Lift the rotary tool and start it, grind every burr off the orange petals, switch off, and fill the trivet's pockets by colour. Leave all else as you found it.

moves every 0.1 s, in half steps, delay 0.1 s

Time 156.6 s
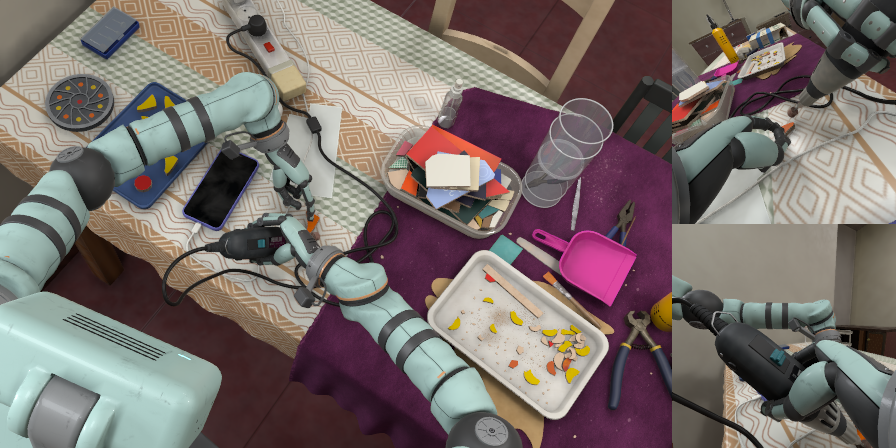C564 R492767367419558508486466593027t512515605i517557607m502551605e564727282 L502786394480592467406491532000t528434579i523408602m505467554e430740378

R497500503 Li494520504
R497498503
hold
hold
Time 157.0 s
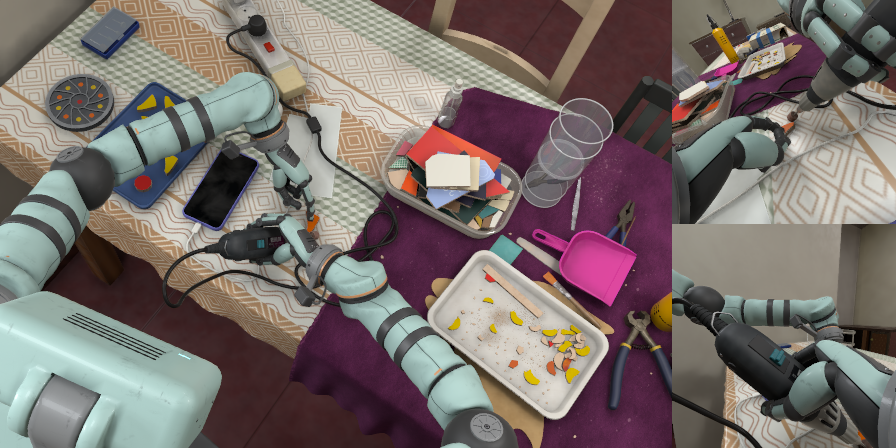C564 R491768367419558507484466593027t512515605i517557607m502551605e563728283 L502786394480592467405491531000t528434579i523408602m505467554e430740378

R500496500
Li494520504
hold
R500496503
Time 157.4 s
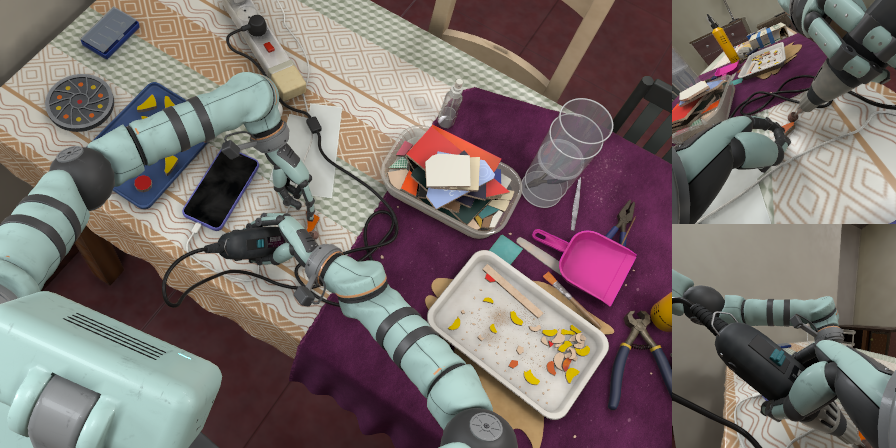C564 R491768367419558507484466593027t512515605i517557607m502551605e563728283 L502786394480592467405491531000t528434579i523408602m505467554e429740378

hold
R498494504500502500500 Li494520504
hold
R498496501499502498500
